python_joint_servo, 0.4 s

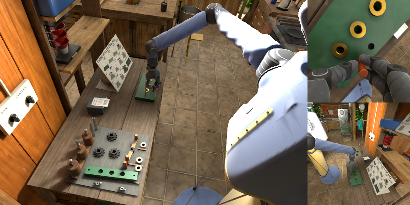R joints 92 60 -121 95 -67 -3 -101, 680 -549 78, -7 -7 -99, -69 -71 10, 0, tips 0 -12 176, 15 10 177, -15 12 178. Torso joints 902. Base. Camera 396 560 1116, 16 -67 -73, -95 -31 7
arm.servo_j([1.605, 1.044, -2.112, 1.657, -1.161, -0.049, -1.765])
arm.gripper.move(0.000)
arm.move_thumb(0.000, -0.012, 0.176)
arm.move_index(0.015, 0.010, 0.177)
arm.move_middle(-0.015, 0.012, 0.178)
torso.move(0.902)
base.move(0.000, 0.000, 0.000)

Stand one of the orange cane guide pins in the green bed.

arm.servo_j([1.595, 1.035, -2.114, 1.648, -1.158, -0.054, -1.763])
arm.move_thumb(0.000, -0.003, 0.172)
arm.move_index(0.015, 0.003, 0.175)
arm.move_middle(-0.015, 0.004, 0.175)
